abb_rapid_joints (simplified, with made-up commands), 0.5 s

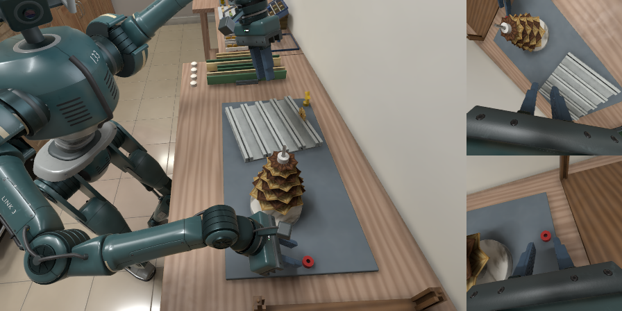R joints 65 23 -56 65 -127 53 8, 715 -127 68, 65 31 -69, 44 -90 1, 34. L joints 126 35 -104 83 110 -85 -75, 542 167 311, 30 -11 -95, -80 51 -31, 24. Torso joints 334. Base. Camera 701 -381 635, -29 62 -73, 92 39 -4
T_ROB_R: MoveAbsJ [64.8,23.1,-56.4,64.6,-126.9,53.4,7.6], v10, fine, tool0;
T_ROB_R: g_MoveTo 34.1;
T_ROB_L: MoveAbsJ [126.0,34.9,-103.9,82.6,109.7,-84.7,-75.3], v10, fine, tool0;
T_ROB_L: g_MoveTo 24.1;
Set_torso [334.1];
Set_base [0.0,0.0,0.0];

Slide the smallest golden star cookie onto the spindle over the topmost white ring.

T_ROB_R: MoveAbsJ [64.7,23.1,-56.4,64.6,-126.9,53.4,7.6], v10, fine, tool0;
T_ROB_L: MoveAbsJ [126.5,43.1,-105.6,80.8,113.9,-85.7,-63.6], v150, fine, tool0;
Set_base [0.1,0.1,0.0];
